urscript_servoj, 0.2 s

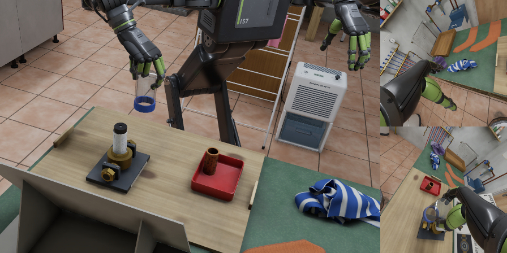R joints 109 104 -91 100 112 -78 -36, 344 -498 262, 1 2 -100, 83 56 2, 49, tips 15 15 124, 24 80 125, 6 78 125, -10 43 56, -22 42 51. L joints 100 13 -70 92 64 -103 71, 505 -12 363, 0 0 -100, -100 0 0, 96, tips 15 12 123, 21 -106 124, 4 -106 125, -13 -107 122, -28 -104 102. Torso joints 426. Base. Camera 1204 -846 777, -71 41 -57, 42 90 12
servoj([1.8979, 1.8142, -1.5801, 1.7517, 1.9510, -1.3537, -0.6339]) # right
rq_move(126) # right
set_thumb([0.015, 0.015, 0.124]) # right
set_index([0.024, 0.080, 0.125]) # right
set_middle([0.006, 0.078, 0.125]) # right
set_ring([-0.010, 0.043, 0.056]) # right
set_little([-0.022, 0.042, 0.051]) # right
servoj([1.7526, 0.2271, -1.2220, 1.6050, 1.1163, -1.7987, 1.2455]) # left
rq_move(0) # left
set_thumb([0.015, 0.012, 0.123]) # left
set_index([0.021, -0.106, 0.124]) # left
set_middle([0.004, -0.106, 0.125]) # left
set_ring([-0.013, -0.107, 0.122]) # left
set_little([-0.028, -0.104, 0.102]) # left
set_torso([0.426])
set_base([0.000, 0.000, 0.0000])

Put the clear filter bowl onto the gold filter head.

servoj([1.8952, 1.6392, -1.5764, 1.4044, 2.0672, -1.5293, -0.9897]) # right
rq_move(165) # right
set_thumb([0.017, 0.038, 0.119]) # right
set_index([0.023, 0.066, 0.123]) # right
set_middle([0.006, 0.068, 0.123]) # right
set_little([-0.022, 0.041, 0.051]) # right
servoj([1.7526, 0.2289, -1.2213, 1.6070, 1.1171, -1.7994, 1.2459]) # left
set_base([0.000, 0.000, 0.0001])
